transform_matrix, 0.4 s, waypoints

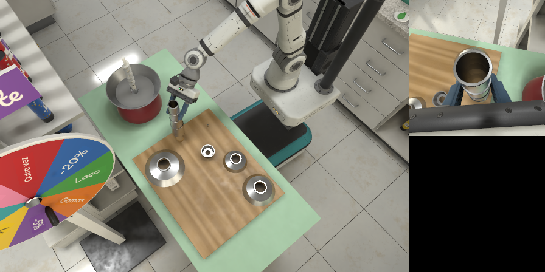R 633 -8 231, 62 28 -73, 41 -91 -1, 44. Base. Camera 863 546 1274, -24 -36 -90, -83 55 0
matrix: 0.666 0.407 0.625 0.633 0.292 -0.913 0.284 -0.008 0.686 -0.007 -0.727 0.231; gripper: 0.044
base: 0.000 0.000 0.000

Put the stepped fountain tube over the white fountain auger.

matrix: 0.689 0.304 0.657 0.648 0.218 -0.953 0.212 -0.071 0.691 -0.002 -0.723 0.368; gripper: 0.029
base: 0.000 0.000 -0.001
